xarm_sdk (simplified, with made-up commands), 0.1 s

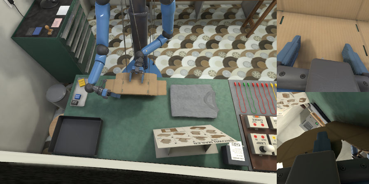R 630 -100 97, 12 95 -29, -52 -19 -83, 0. L 446 11 20, 89 -9 -44, -10 -99 0, 94. Base. Camera 1070 141 1088, -44 -9 -90, -8 100 -6
right.set_servo_cartesian([629.9, -100.0, 96.6, -109.1, 28.2, -16.4])
right.set_gripper_position(0)
left.set_servo_cartesian([446.4, 11.2, 20.4, 180.0, -63.9, -5.8])
left.set_gripper_position(850)
base.move(0.0, 0.0, 0.0)

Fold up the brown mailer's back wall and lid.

right.set_servo_cartesian([610.7, -95.5, 98.5, -114.9, 35.6, -17.5])
left.set_servo_cartesian([445.5, 15.2, 5.7, 180.2, -61.6, -5.7])
base.move(-0.1, 0.0, 0.0)
